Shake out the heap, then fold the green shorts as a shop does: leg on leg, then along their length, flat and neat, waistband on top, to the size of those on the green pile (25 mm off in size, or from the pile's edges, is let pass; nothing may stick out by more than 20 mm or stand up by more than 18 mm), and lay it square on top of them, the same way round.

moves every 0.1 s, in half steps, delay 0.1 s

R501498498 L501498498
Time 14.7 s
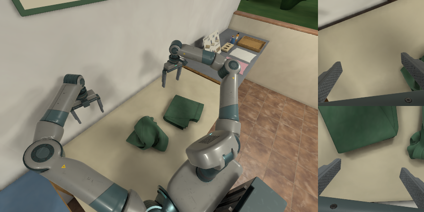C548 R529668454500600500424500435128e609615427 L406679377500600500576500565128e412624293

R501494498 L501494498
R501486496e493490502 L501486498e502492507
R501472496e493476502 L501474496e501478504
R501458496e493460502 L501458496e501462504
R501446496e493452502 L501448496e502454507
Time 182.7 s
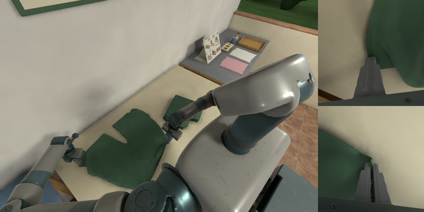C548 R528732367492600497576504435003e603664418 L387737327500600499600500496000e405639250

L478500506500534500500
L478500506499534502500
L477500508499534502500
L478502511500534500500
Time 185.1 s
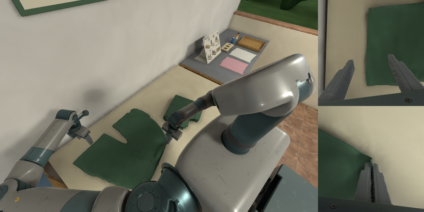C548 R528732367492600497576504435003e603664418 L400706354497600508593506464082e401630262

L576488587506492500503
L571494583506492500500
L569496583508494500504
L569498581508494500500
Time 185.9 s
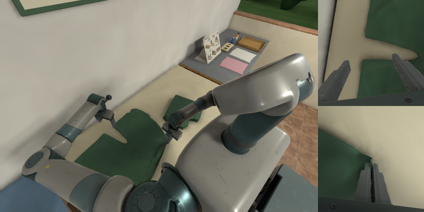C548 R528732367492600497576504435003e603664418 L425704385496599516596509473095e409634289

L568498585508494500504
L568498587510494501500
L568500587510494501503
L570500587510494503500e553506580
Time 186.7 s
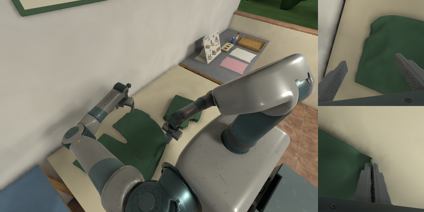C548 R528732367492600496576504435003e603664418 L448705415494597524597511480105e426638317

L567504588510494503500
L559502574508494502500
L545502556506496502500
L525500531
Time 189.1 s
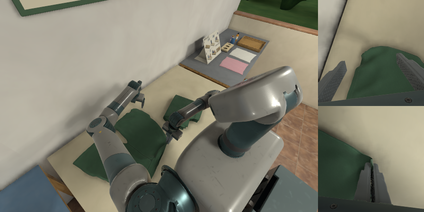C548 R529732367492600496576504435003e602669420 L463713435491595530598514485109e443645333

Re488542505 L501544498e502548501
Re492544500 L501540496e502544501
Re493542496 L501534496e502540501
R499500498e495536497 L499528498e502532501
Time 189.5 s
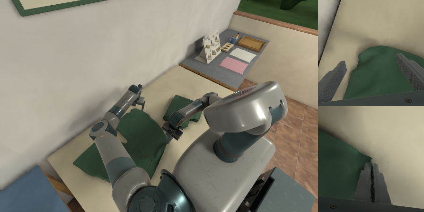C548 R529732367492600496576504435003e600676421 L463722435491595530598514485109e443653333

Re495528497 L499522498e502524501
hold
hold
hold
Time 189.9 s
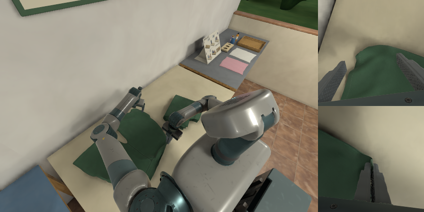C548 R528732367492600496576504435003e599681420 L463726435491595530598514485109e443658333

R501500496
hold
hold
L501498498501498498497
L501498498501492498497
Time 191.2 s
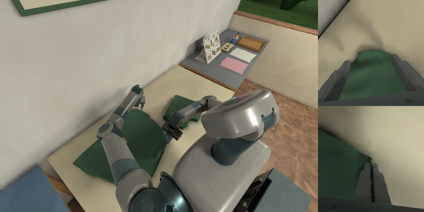C548 R528732367492600496576504435003e599682420 L462726437486595526597508524083e448659337

L499498504501458496494
L499496504502458494500
L499498504502458494494
L499498504502458494500
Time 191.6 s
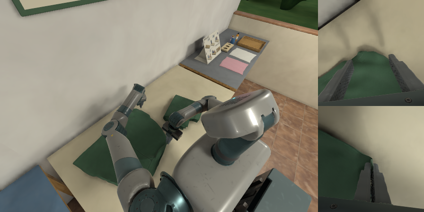C548 R528732367492600496576504435003e599682420 L462726438482596522587505548071e453659340

L501498504502458494494
L499496502501458496500e531486523
L501496504501458496494
R501498498 L499496504501458496500
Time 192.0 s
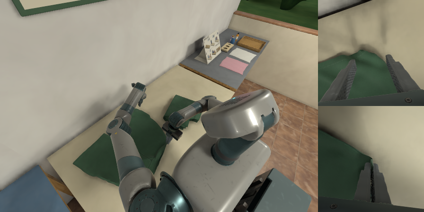C548 R528732367492600496576504435003e599682420 L462726439480596518572502570059e458659343

L501496504502458494500
L499496502501464496500
L500496500501474496500
L501498498501484498500
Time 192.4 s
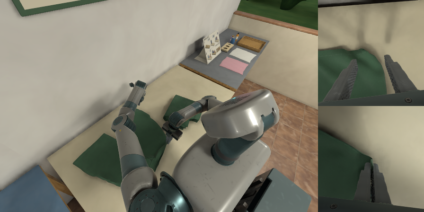C548 R529732367492600496576504435003e599682420 L462726441479597513553500585059e464656347

L501498498500494500497
hold
hold
hold
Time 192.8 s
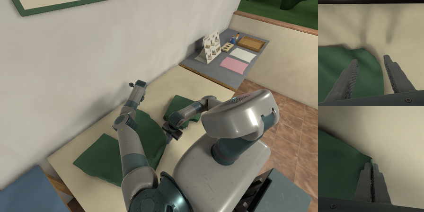C548 R529732367492600496576504435003e599682420 L462726441479597512549500587056e466655348

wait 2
L499498496
L499502496
L499506496
L499508496
L501510496
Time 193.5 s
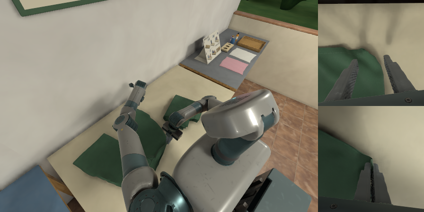C548 R529732367492600496576504435003e599682420 L462727441479597512549500587056e466656348

L501510496
L501510496
L499510498
L499510498
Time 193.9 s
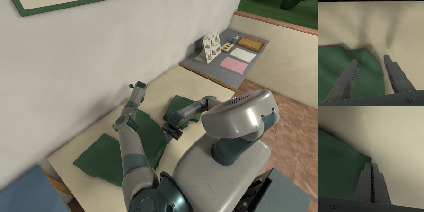C548 R529732367492600496576504435003e599682420 L462729441479597512549500587056e467657348

L499512496
L501512496
L501512496
L501510496
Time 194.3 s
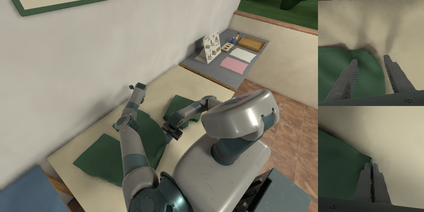C548 R529732367492600496576504435003e599682420 L462732441479597512549500587056e468657348

L501510496
L501510496
L499510496
L499510496
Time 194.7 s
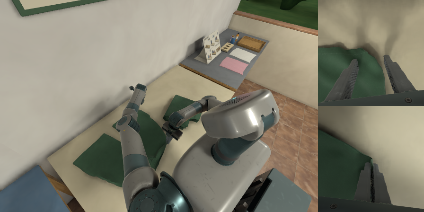C548 R529732367492600496576504435003e599682420 L462734441479597512549500587056e469658348

L499512496
L501512496
L499512496
L499498496
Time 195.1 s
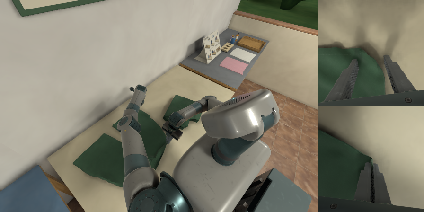C548 R529732367492600496576504435003e599682420 L462736441479597512549500587056e470659348

hold
hold
hold
hold
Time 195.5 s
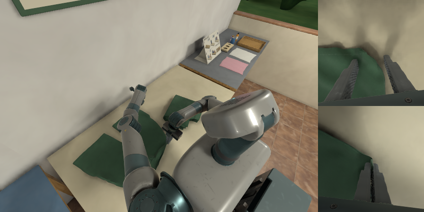C548 R529732367492600496576504435003e599682420 L462736441479597512549500587056e471659349

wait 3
L499500496
L499502496
L499502496502498499484
L498502493
L496502491501500498490
L495504488500500500490
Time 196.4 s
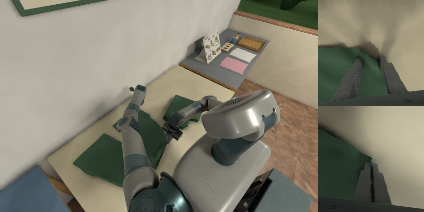C548 R529732367492600496576504435003e599682420 L462736441479597512549500587040e470659348

L493502488500500500490
L495502488502500501490
L496504493500500500490
L497504495500500500491
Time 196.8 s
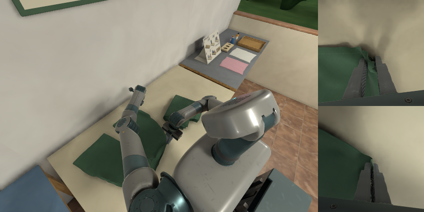C548 R529732367492600496576504435003e599682420 L461736440479597512549500587020e468660347

L499502496500500500496
hold
L499504496501500498493
L499504496501500498493
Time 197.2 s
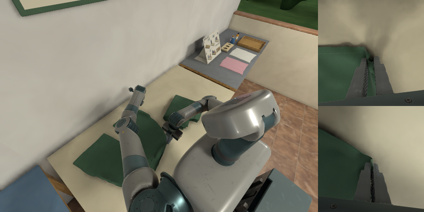C548 R529732367492600496576504435003e599682420 L461736439479597512549500587014e468660347

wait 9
L499502496
hold
L499504496
hold
hold
hold
hold
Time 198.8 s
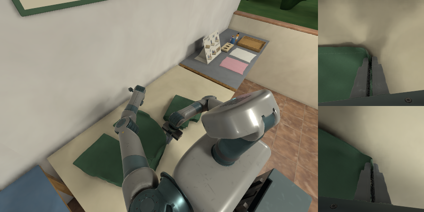C548 R529732367492600496576504435003e599682420 L461736439480597512549499587005e467660347

hold
hold
L499502496
hold
L499504496
hold
hold
hold
hold
hold
hold
L499502496
hold
L499504496
hold
hold
hold
hold
hold
hold
hold
L499502496
hold
L499504496
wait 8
L499502496
hold
L499504496
hold
hold
hold
hold
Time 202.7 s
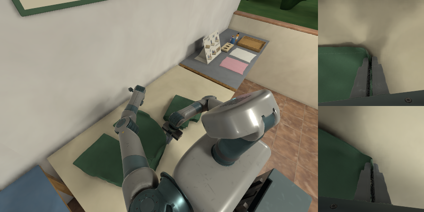C548 R529732367492600496576504435003e599682420 L461736439480597512549499587005e468660347

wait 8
L499498496
hold
L499498496
L499496496
hold
hold
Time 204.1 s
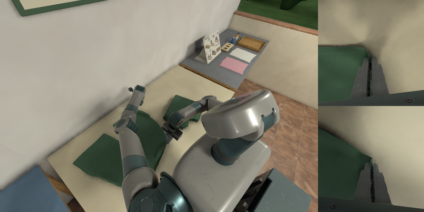C548 R529732367492600496576504435003e599682420 L461736439480597512549499587005e467660347

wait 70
R499492498502494499500 L502488494501500502500
R499484498507488498500 L502476492
R497474497511482497500 L502462492501500502500
R495468495514478495500 L500454492501500502500
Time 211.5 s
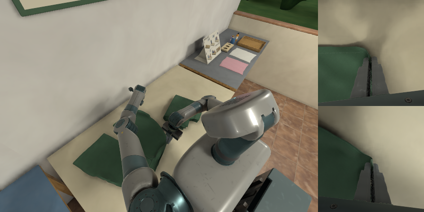C548 R528731368493600498578504438003e598681421 L461735439479597512549500587005e466661346

R495466495511474497500 L499450489
R496468491507472496500 L497450487501502502500
R496470491505470497500 L497448487
R495470488502472499500 L494450484
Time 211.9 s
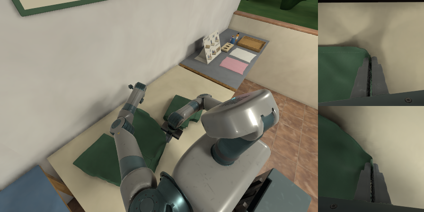C548 R528726367494600504586507450003e590679422 L461727438477597513549500587005e462659345

R494474490502476499500 L492458485499500502500
R496480493501482498500 L493470486
R497488495500488500500 L496482491
hold
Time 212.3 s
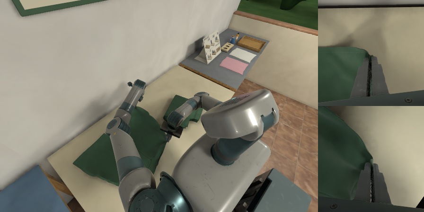C548 R527722366494600504593507464003e585676423 L460719436476596513550500587005e457658343

R501498496
hold
hold
hold
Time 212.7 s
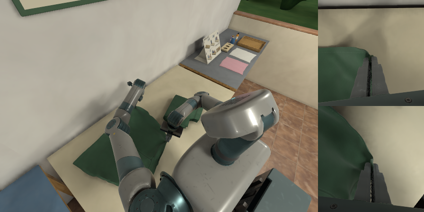C548 R527721366494600504594507466003e585676423 L459718435476596513550500587005e457657343

hold
R499498496
hold
R497498495
R499498496
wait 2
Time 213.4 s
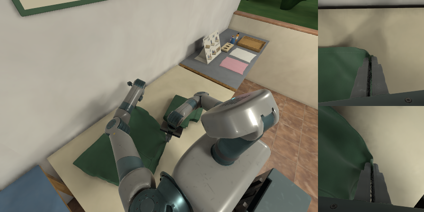C548 R526721365494600504594507466003e584676423 L459718435476596513550500587005e457657343

R498488493501490498500 L494482490
R493480488501480498500e473478509 L490468483
R487470480502470499500e454458517 L483452473502502501500e461486483
R484466475502464499500e442440522 L478444465
R481464472503460497500e433428526 L472440457502502501500
